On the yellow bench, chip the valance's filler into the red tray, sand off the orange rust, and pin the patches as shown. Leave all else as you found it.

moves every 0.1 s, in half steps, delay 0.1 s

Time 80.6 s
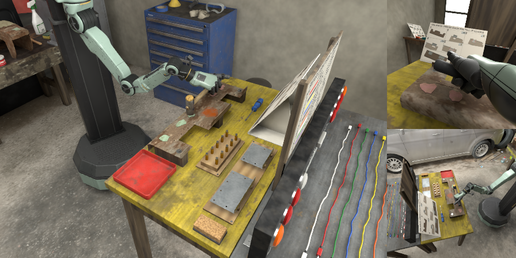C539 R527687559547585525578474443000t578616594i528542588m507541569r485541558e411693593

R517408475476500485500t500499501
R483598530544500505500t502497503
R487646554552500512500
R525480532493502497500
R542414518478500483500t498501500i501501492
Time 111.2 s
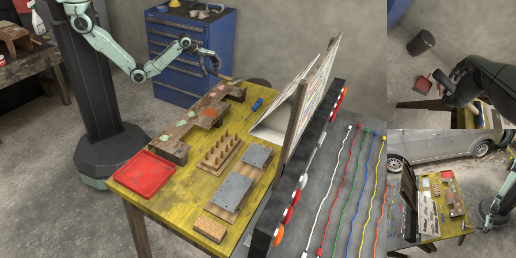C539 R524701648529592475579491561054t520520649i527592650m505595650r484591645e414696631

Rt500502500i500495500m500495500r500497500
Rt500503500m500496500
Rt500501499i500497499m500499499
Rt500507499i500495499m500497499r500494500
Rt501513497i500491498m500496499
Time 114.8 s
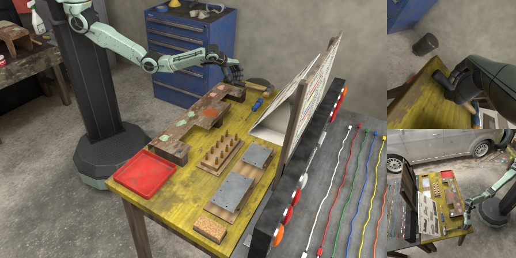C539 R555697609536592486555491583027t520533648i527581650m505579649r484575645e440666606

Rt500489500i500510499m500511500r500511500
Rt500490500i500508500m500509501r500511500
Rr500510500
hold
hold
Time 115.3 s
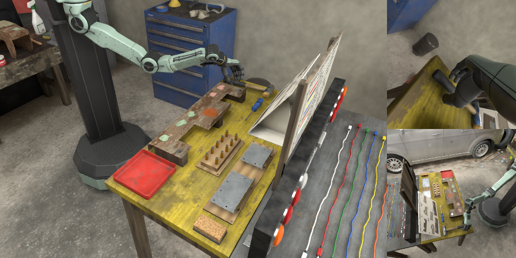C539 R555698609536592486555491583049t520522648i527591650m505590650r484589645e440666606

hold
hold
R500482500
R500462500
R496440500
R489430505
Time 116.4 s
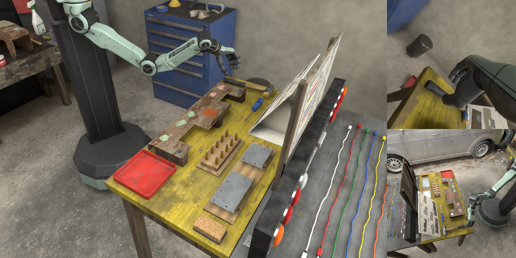C539 R547681612536592485564487576050t520521648i527591650m505590650r484591645e436673608

R432514527511532498500
R427514530511532495500
R426514528511532495500
R427516530511532498500
R428514529511532498500
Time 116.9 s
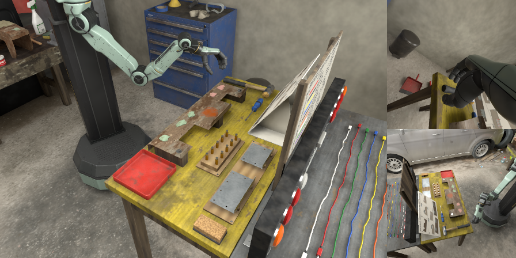C539 R527684620536592484583476551050t520521648i527591650m505590650r484591645e419693617

R428514529510532496500
R427514530510532496500
R427514530511532498500
R428514529511532498500
R435514525508530497500
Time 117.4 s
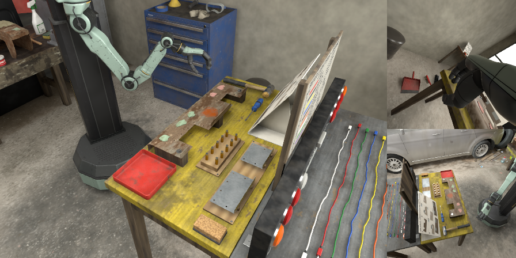C539 R507688628535592483593469521050t520521648i527591650m505590650r484591645e400705625

R443512522508524497500
R459510517506518498500
R474506512503512501500
R487504506501506502500
hold
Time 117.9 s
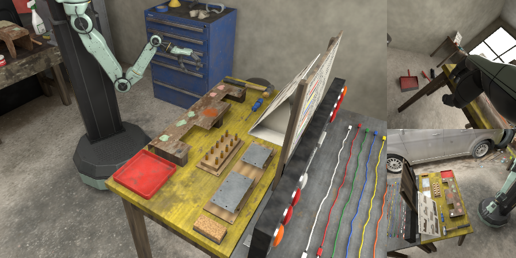C539 R494690633534592482594465499050t520521648i527591650m505590650r484591645e388710630

hold
hold
R500498500
R500490500e500490500
R500480500e498480501
R498470501e497470499
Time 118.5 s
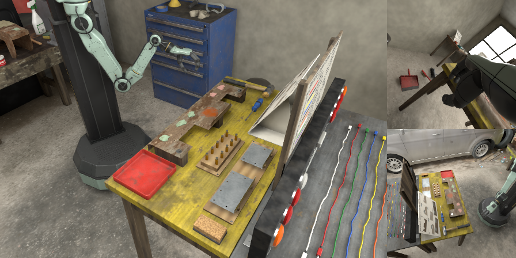C539 R493690633533593482594466498050t520521648i527591650m505590650r484591645e388709630

R498462501e500462500
R500454500e503458501
R500448500e508456502
R500452500e506458501
R500460500e500460500
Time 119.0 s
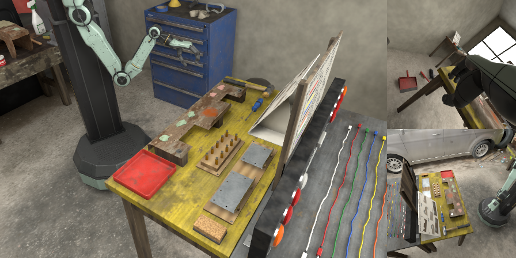C539 R493678633533593482594466498050t520521648i527591650m505590650r484591645e389699630

R500462500e500460500
R500460500e500460500
R500462500e497460499
R500460500e497460499
R500458500e500458500
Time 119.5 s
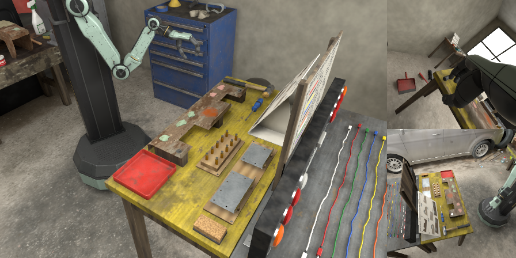C539 R493667634533593482594466498050t520521648i527591650m505590650r484591645e389687630

R500456500e500458500
R500458500e500458500
R500458500e500460500
R500460500e500460500
R500460500e500460500
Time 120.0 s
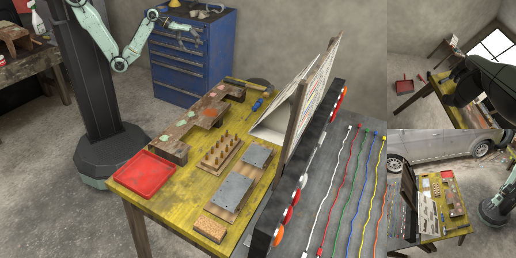C539 R493655634533593482594466498050t520521648i527591650m505590650r484591645e389676630

R500460500e500460500
R500458500e500460500
R500460500e497460499
R499460498e497460499
R499460498e497460499
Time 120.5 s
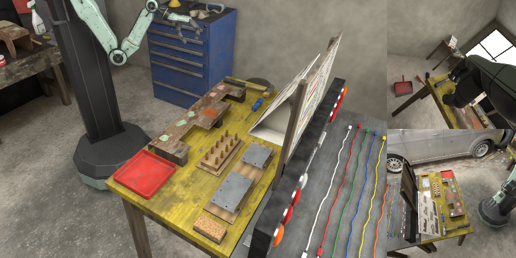C539 R493643634533593482594466498050t520521648i527591650m505590650r484591645e389664630

R500466500e494462499
R500476500e490468499
R500486500e493482500
R500496500
hold
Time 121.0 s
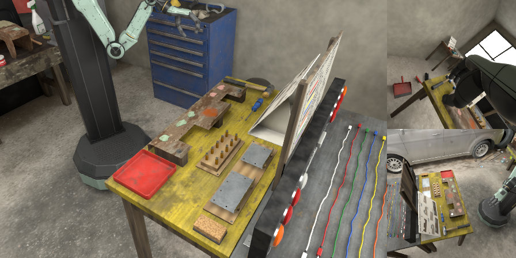C539 R493635633533593482594466498050t520521648i527591650m505590650r484591645e388655630

hold
hold
B501500500
B507500500
B515500501
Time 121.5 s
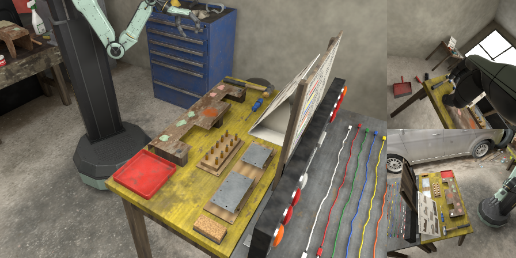C539 R493635633533593482594466498050t520521648i527591650m505590650r484591645e388655630

B524500502
B532500503
B540500504
B546500504
B551500504
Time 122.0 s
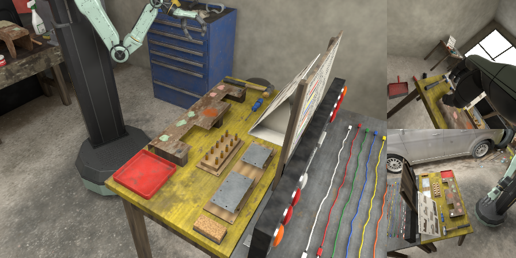C539 R503635620533593482594466499050t520521648i527591650m505590650r484591645e396655618

B555500505
B558500505
B559500505
B559501505
B558501505
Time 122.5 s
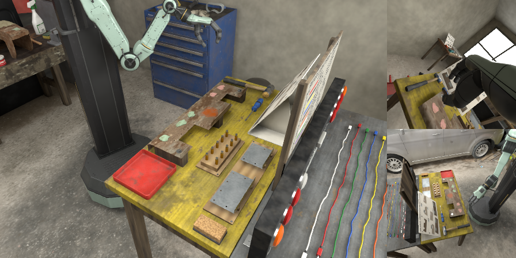C539 R521635596534593483594466501050t520521648i527591650m505590650r484591645e414655593

B556500503
B551500502
B546500504
B540500503
B532500503
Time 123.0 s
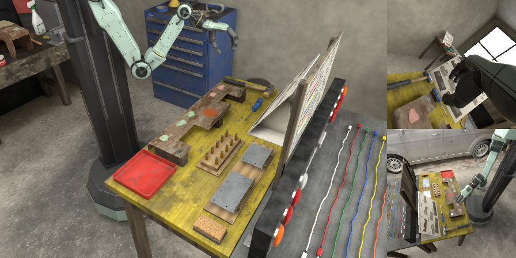C539 R538635575534593483594466502050t520521648i527591650m505590650r484591645e432655569

B524500502
B516500501
B508500500
hold
hold
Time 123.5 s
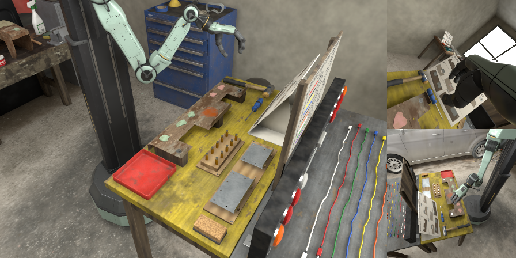C539 R544635568534593484594466503050t520521648i527591650m505590650r484591645e439655560

hold
hold
hold
hold
hold
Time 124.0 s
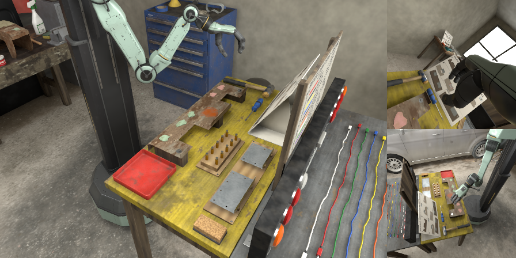C539 R544635568534593484594466503050t520521648i527591650m505590650r484591645e439655560

Ri500501500
Rt500494502i499508502m500491495r500496499
Rt499482502i496519502m501474479r500476488
Rt500474501i494528499m502464456r502459464
Rt500474498i494525497m503473450r503464444
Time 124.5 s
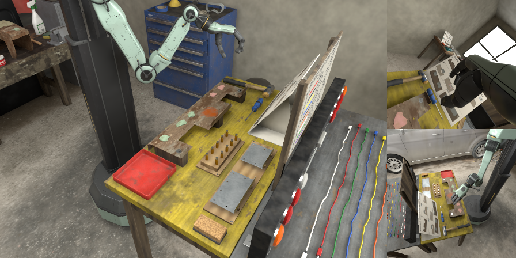C539 R544635568534593483594466503059t519510650i525605652m506571636r484575638e439655560

Rt500482497m502489468r502482452
Rm501499484r501497476
Rt500497499m500500494r500499492
Rm500500496r500501495
R500502500501502502500t500502501i499498501m500500498
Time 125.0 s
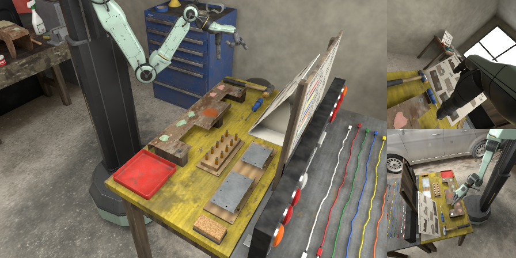C539 R544635568534593483594466503081t519487648i520624649m508552591r487547583e439655560

R497510499505506504500i499499501
R495518499507510508500t500507501i500497501
R489528497511516512500t500505501i500495501
R486536496513520515500t500506500i500492500
R485544495513522515500t500504500i500491500
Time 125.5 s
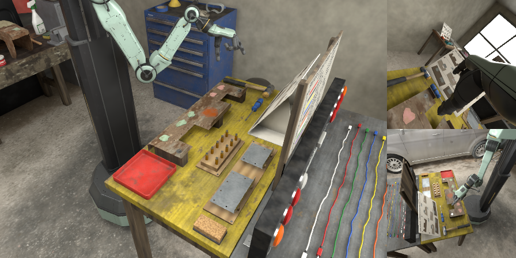C539 R541641568526596487596473491073t520493649i520618650m508553590r486549580e439655560

R485548495512524514500t500506500i500496500
R483552494512524514500t500508500i500496500
R480558493511526515500t500510500i500494500
R480564493510526513500t500510500i500490500
R479570491507526512500t500510496i500490495
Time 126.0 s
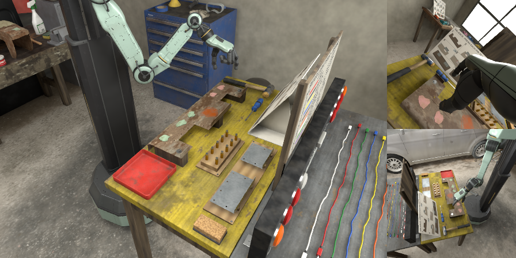C539 R536656567510599495593489466055t520505649i520608650m508553590r486549580e436656560

R478576490507526512500t500510489i500489489
R479572491506524510500t501510484i501490484
R482558492504518507500t501506487i501495489
R488538495502512503500t502505490i502497492
R494518497501506502500t501503495i500500499
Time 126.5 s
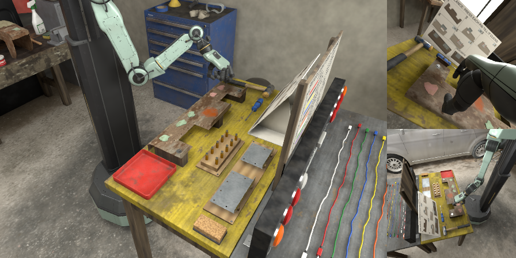C539 R530674564501600500584499446032t521520633i521592634m508553590r486549580e429658559

Ri501498497
Rt500501499
Rt501500500
Rt500500499
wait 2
R503510512500494500500
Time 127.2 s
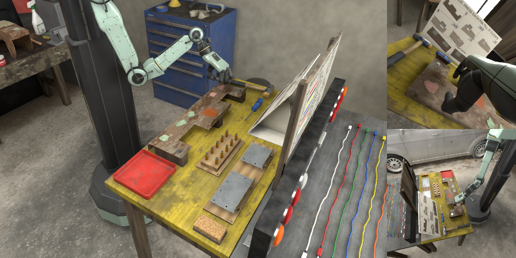C539 R530675564500600500583500445028t522523628i522589630m508553590r486549580e428658559

R507520524500488500500t500500501
R509530536500482500500
R511536542500478500500
R507540533500484500500
R504540519502492499500
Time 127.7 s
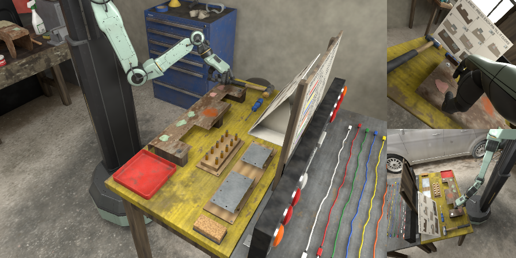C539 R532682572500600499590500456028t522523629i522589630m508553590r486549580e427658559

R501534506502496499500
R500526500
R500514500
hold
hold
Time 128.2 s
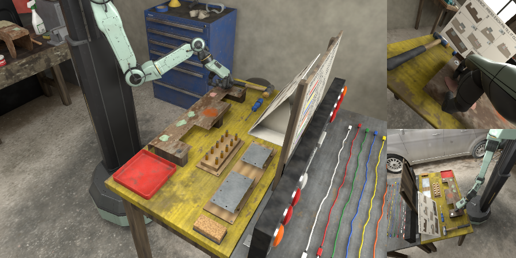C539 R532689574500600500592500460028t522523629i522589630m508553590r486549580e425659559

R500500500
R500498500i499501501
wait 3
Rt500502500i500496500
Rt500504500
Ri500496500
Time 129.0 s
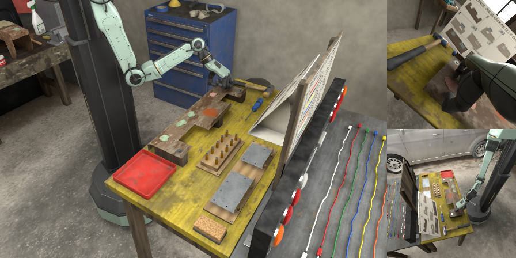C539 R532689574500600500592500460028t522524629i522589631m508553590r486549580e425659559

Rt500505500i500495500
Ri500495500
Ri500495500
Rt500502500i500495500
Rt500502500i500495500
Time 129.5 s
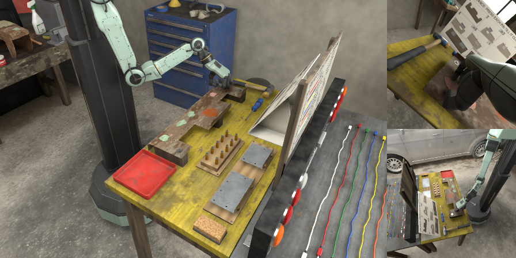C539 R532689574500600500592500460018t522530629i523581631m508553590r486549580e425659559

Rt500499499i500499499
Rt501502498i501497498m500500497r500500498
Rt501504498i501496498m500499496r500500496
hold
R500496500t500505498i501494498m500500496r500500496
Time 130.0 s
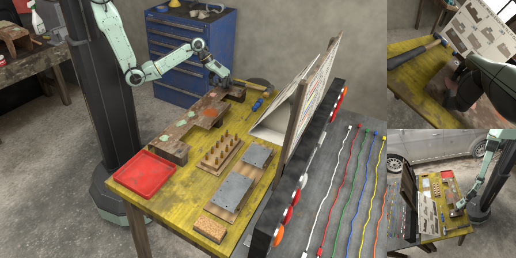C539 R532689574500600500592500460017t523530629i523581631m508552587r486549577e425659559

R500488500m500500496r500500497
R500482500m500500496r500500497
R500478500m500500496r500501497
R500474500
R500472500m500500496r500501497
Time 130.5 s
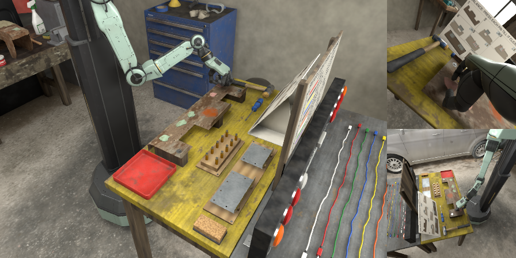C539 R532685574500600500592500460017t523530629i523581631m508552580r486549572e426659559

R500478500
Ri501493497m500501497r500501497
R500498500
hold
Rm500501499r500501499
R506494494
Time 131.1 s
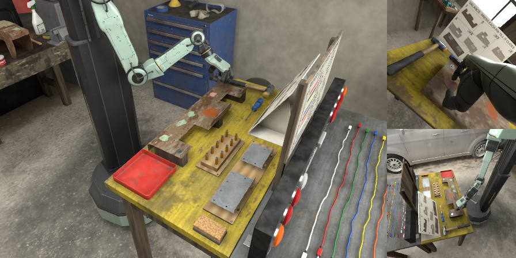C539 R532681574500600500592500460017t523530629i523581631m508553576r486551568e427658559

R517484486
R513482467
R496488440500504500500
R477492421500506500500
R465494412500506500500
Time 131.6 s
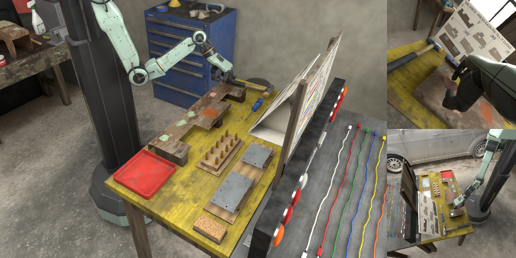C539 R534678566500600500591500459018t523530629i523581631m508554576r486551567e429658558

R460498407500506500500
R459500406498506501500
R459500406498506501500
R460498407498506501500
R462498406498506501500
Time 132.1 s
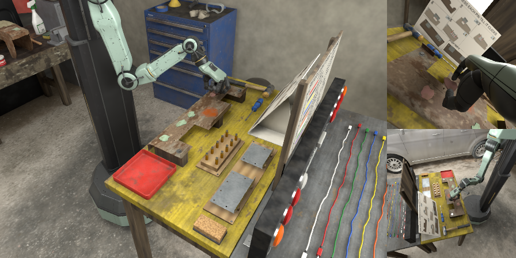C539 R523677541500600501589500454018t523530629i523581631m508554576r486551567e418660552

R462500406498506501500
R459498406499506498500
R457498409500506500500
R455500410498506501500
R454500409498506501500
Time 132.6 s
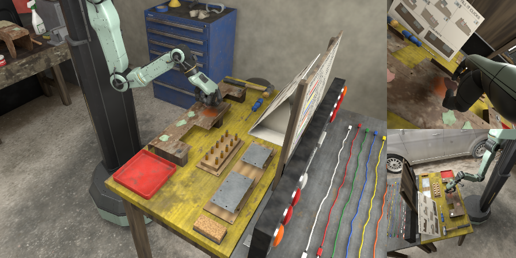C539 R512677515500600501586501449018t523530629i523581631m508554576r486551567e412661550

R453500410498506501500
R450498413498506501500
R447500415498506501500
R446500414
R444500415
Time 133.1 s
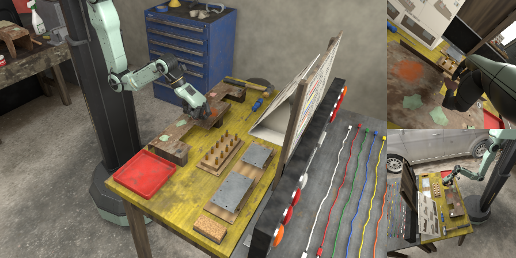C539 R498677490500600501583500445018t523530629i523581631m508554576r486551567e411661548

R441500418
R438500420
R436502421
R434500422
R434500425
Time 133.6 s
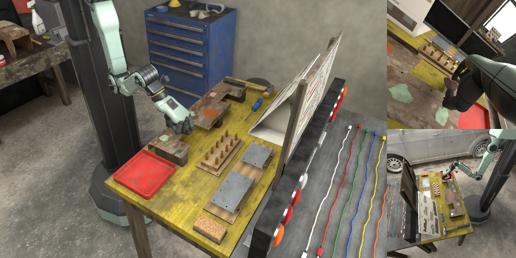C539 R481677467500600501583500445018t523530629i523581631m508554576r486551567e412660542

R434502425t499504498
R434502425
R433500423
R431500424
R432506426
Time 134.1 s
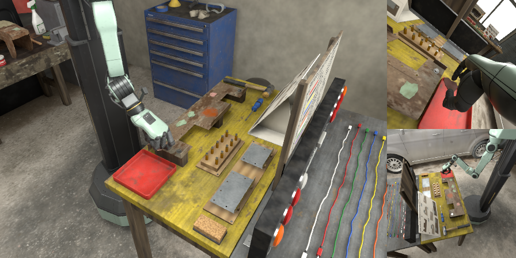C539 R462677445500600501583500445018t522530629i523581631m508554576r486551567e411659531

R435514427
R447534440
R467562463
R484578484
R495578496
